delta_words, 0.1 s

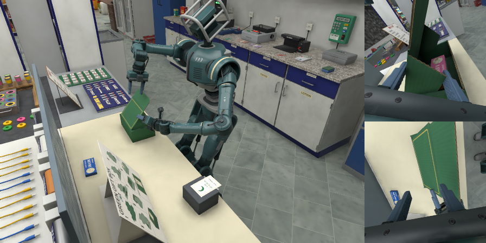R -275 629 1296, -22 97 -12, 85 25 46, 60. L -232 776 1243, -65 19 74, 64 66 39, 71. Base. Camera 906, -1 54 84, 100 1 0

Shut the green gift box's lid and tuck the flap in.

R right 4 down 6 away 2 tipaway 0 L down 2 tipaway 0 close 3 B500500500
